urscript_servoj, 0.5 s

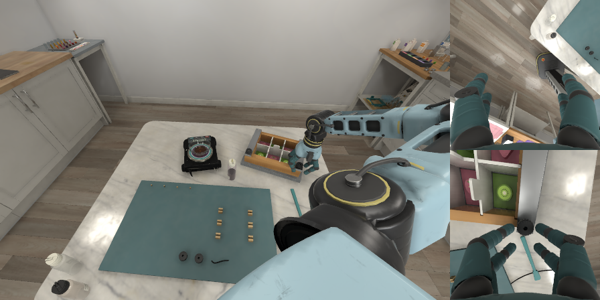R joints 62 114 -96 103 -85 57 -45, 237 -584 94, 0 0 -100, -85 -53 0, 31, tips 18 -24 131, 19 24 131, -19 23 130, -19 -23 131. L joints 169 69 -135 102 121 -115 109, 359 370 475, 0 0 -100, -19 -98 0, 112, tips 19 66 131, 19 -66 131, -19 -66 131, -19 66 131. Torso joints 812. Base. Head -43 46. Camera 111 -56 654, 51 -48 -71, -68 -73 0
servoj([1.0864, 1.9928, -1.6726, 1.7989, -1.4908, 0.9947, -0.7887]) # right
rq_move(184) # right
set_thumb([0.018, -0.024, 0.131]) # right
set_index([0.019, 0.024, 0.131]) # right
set_middle([-0.019, 0.023, 0.130]) # right
set_ring([-0.019, -0.023, 0.131]) # right
servoj([2.9522, 1.1965, -2.3542, 1.7870, 2.1033, -2.0095, 1.9028]) # left
rq_move(0) # left
set_thumb([0.019, 0.066, 0.131]) # left
set_index([0.019, -0.066, 0.131]) # left
set_middle([-0.019, -0.066, 0.131]) # left
set_ring([-0.019, 0.066, 0.131]) # left
set_torso([0.812])
set_base([0.000, 0.000, 0.0000])
set_head([-0.7501, 0.7945])

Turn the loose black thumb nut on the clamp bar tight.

servoj([1.1336, 1.9982, -1.7114, 1.7279, -1.4598, 1.0099, -2.1318]) # right
rq_move(183) # right
set_index([0.019, 0.023, 0.131]) # right
set_middle([-0.019, 0.022, 0.131]) # right
set_ring([-0.019, -0.024, 0.131]) # right
servoj([2.9525, 1.1958, -2.3539, 1.7862, 2.1038, -2.0098, 1.9026]) # left
set_base([0.000, 0.000, 0.0003])
